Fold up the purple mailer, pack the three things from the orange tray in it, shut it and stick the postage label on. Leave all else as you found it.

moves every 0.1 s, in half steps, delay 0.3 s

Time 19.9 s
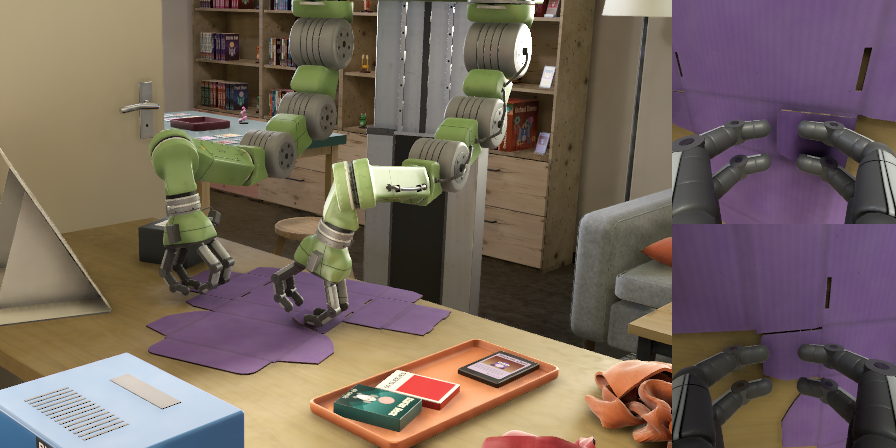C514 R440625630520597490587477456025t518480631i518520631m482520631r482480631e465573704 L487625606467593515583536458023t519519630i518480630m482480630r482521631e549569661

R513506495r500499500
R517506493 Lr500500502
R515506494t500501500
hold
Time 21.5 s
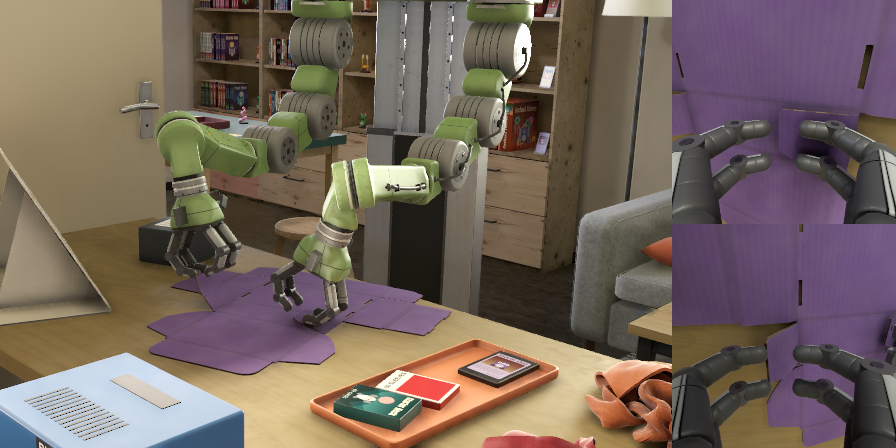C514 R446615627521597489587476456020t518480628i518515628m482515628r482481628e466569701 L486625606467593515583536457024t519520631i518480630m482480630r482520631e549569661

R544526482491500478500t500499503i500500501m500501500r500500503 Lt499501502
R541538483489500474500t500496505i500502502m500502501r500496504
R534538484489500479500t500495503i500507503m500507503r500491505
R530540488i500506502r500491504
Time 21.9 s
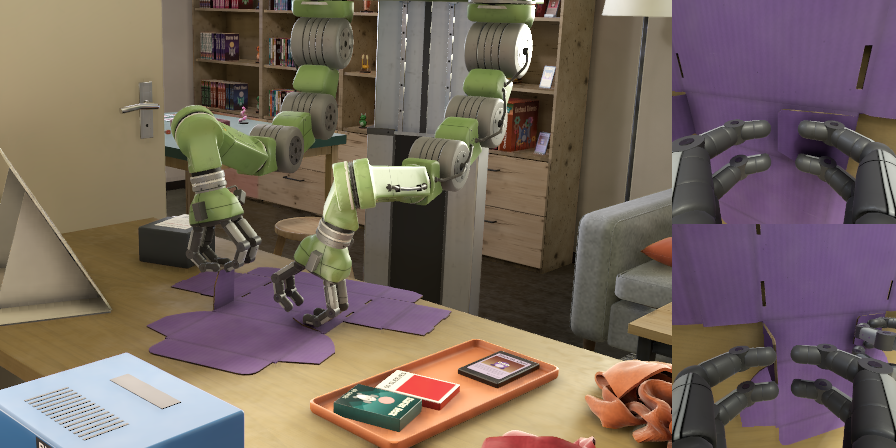C514 R455613622524596487586472457011t518487625i518514628m482514628r482488625e469569699 L487625606467593516583537457023t519520631i518480630m482480630r482519631e549568661

R524542490498500501500 Lt500502502r500503500
R520540492503500507500r500495501
R515530494503500507500r500497501
R507516497
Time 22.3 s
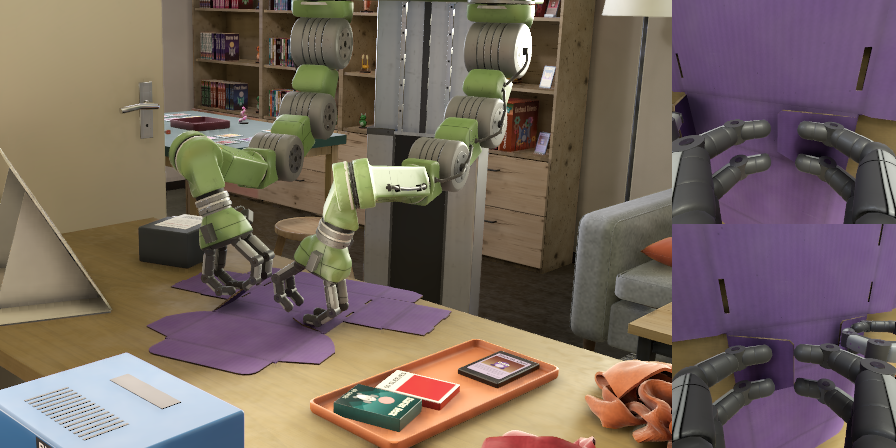C514 R463621619537591482581458459021t518481630i518518630m482518630r482481630e470574700 L487625606467593516583536458023t518519631i518480630m482480630r482519631e549569661

Lt500502503r500502501
Lr500501501
hold
Rr500499503 L505500502502500499500
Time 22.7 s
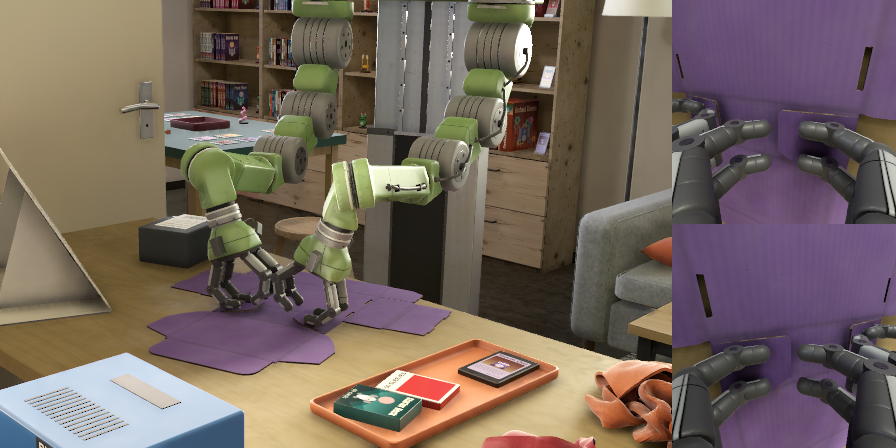C514 R465625617533593483583463458024t518480630i518520631m482520631r482479630e472575700 L487625606467593516583536457024t518520630i518480630m482480630r482521630e549568661

Rt500499502 L512478497500498496500r500500501
L523450488496498491500
L533430480492500486500t501501500r500499499
L535432485492500486500t500499498r500499499
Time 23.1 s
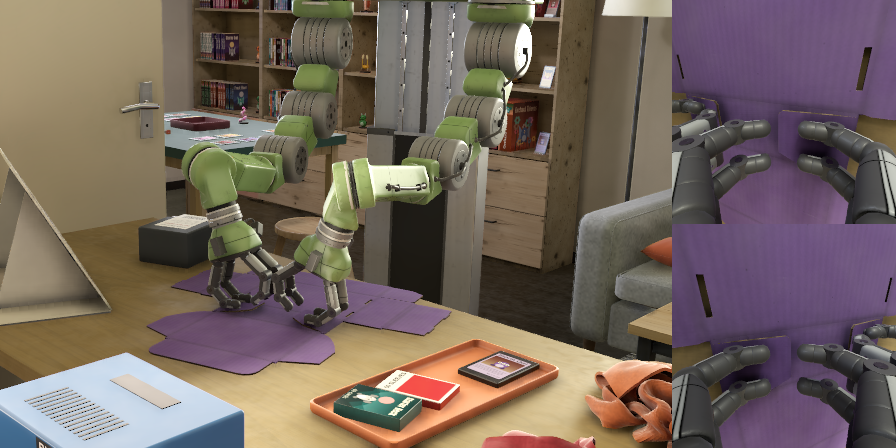C514 R465626617532593483583464458024t519480630i518520631m482520631r482479630e472575699 L487625606468593516583536457024t518520631i518480630m482480630r482521631e549568661

L531444496495500489500r500499499
Rt500498502 L524464516495500489500
L519482540492500482500
L516500565490500476500
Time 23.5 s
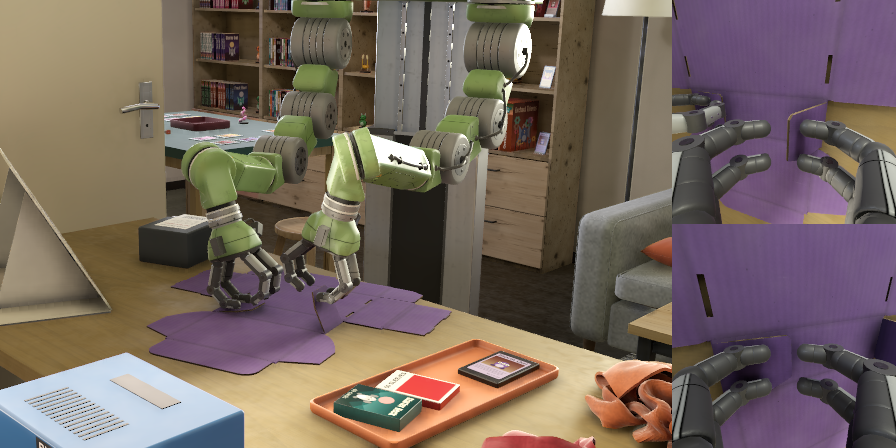C514 R465625617532593483583464457023t519481630i518520631m482520631r482480630e472575699 L493614603475596512586527457025t519521633i518480630m482480630r482521631e549565660

L516508576489500474500
L520514578490500476500
Rt499497502 L522518578492500482500
Rr500498503 L525524576497500488500
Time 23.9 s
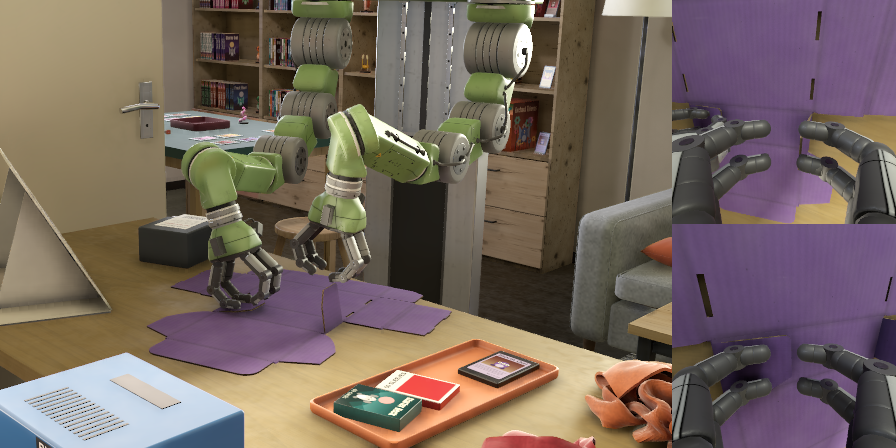C514 R465625617532593483583464457023t519481630i518520631m482520631r482480630e472574699 L497609610487599506588515456024t518520631i518480630m482480630r482521631e549566667

L529528575
Rt500497502 L531532574501502497500
L532532576
Rr500499503 L531532574
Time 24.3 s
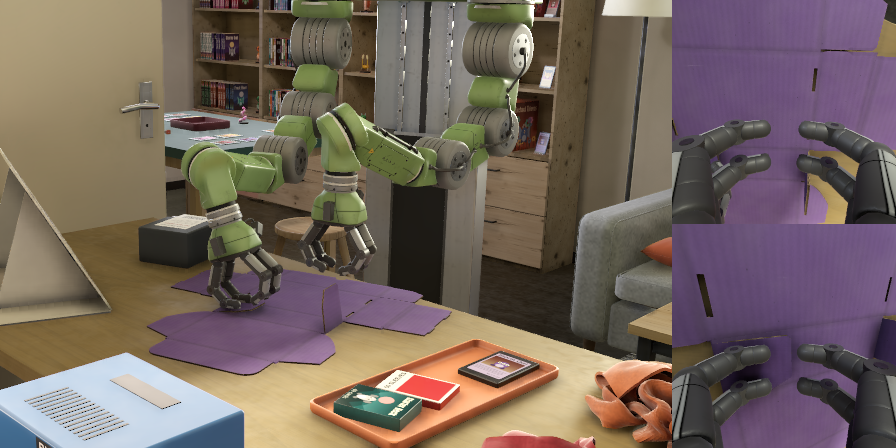C514 R465625617532593483583464458023t518481630i518520631m482520631r482480630e472574699 L502613626499600500590501455024t518520631i518480630m482480630r482521630e553572681

L531534574
L527534565
Rt500496503 L521536550
R500502504502500499500 L513538531
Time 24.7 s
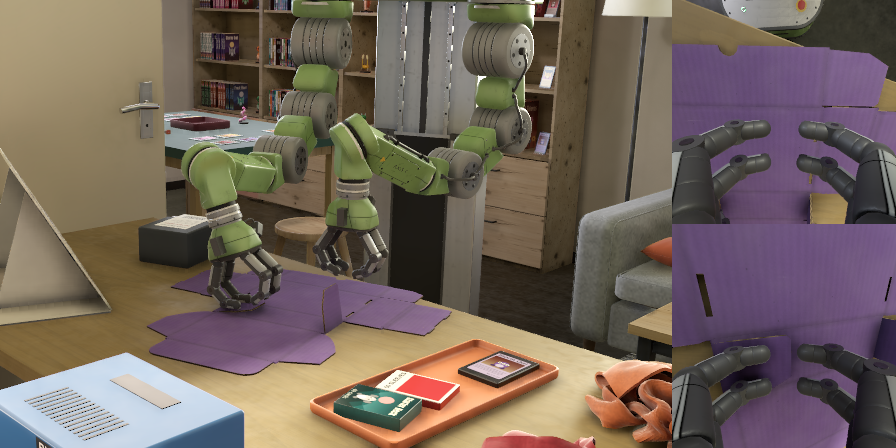C514 R465625617532593483583463458023t518481630i518520631m482520631r482480631e472574699 L509619642500600499589500455024t518520631i518480630m482480630r482521630e562579693

R489480509503500501500 L506542515
R475454513505498507500 L502534504
R464432517506498515500t501499500r500500499 L501516502
R466430523507500517500t500502498r500501498 Lt500500501
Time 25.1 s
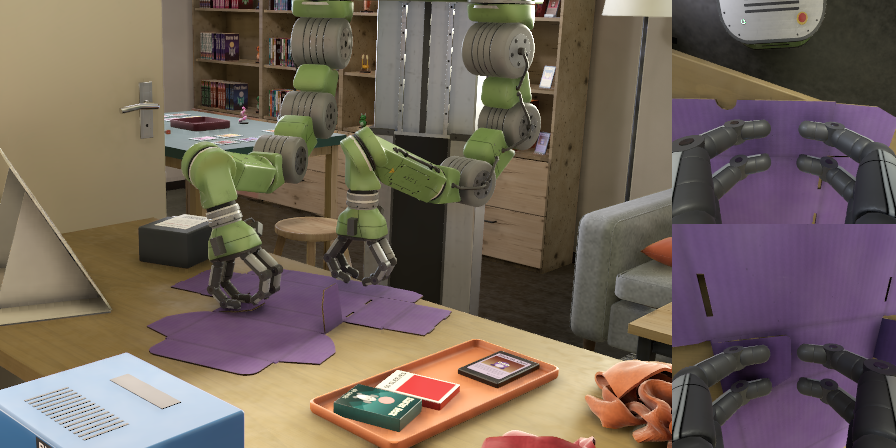C514 R465625617532593483583464457024t518480631i518520631m482520631r482480631e472574699 L513626653500600500589500455024t518520631i518480630m482480630r482521630e569585702

R474440526t500503498
R483458537503500503500 Li500499502
R494478554r500500499 Lm500499502r500500502
R502492568503500501500 Lt500500502
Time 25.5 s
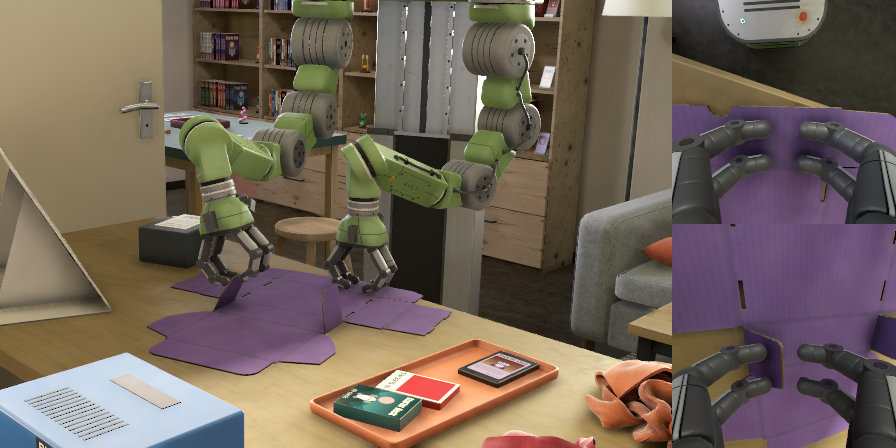C514 R459614621524596487586472457027t519477632i518520631m482520631r482480632e471570699 L513629653500600499589500455023t518520630i518481629m482481630r482520630e569586702

R506500578 Lr500499502
R508506581503500501500 Li500498502m500498502
R509514583
R508522581503498501500e524512572 Li500498502e501508502
